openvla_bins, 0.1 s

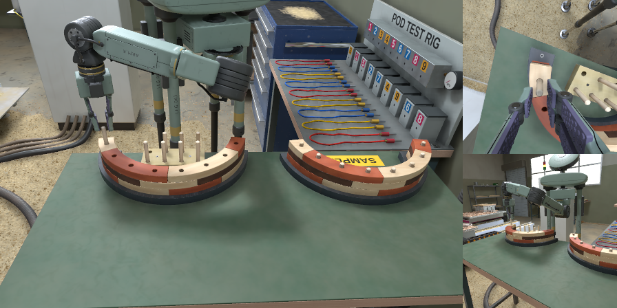R -358 -86 971, -4 82 58, 92 -20 34, 22. Base. Camera 636, 4 -82 -58

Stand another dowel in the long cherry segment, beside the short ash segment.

142 123 124 128 128 128 64 128 128 128
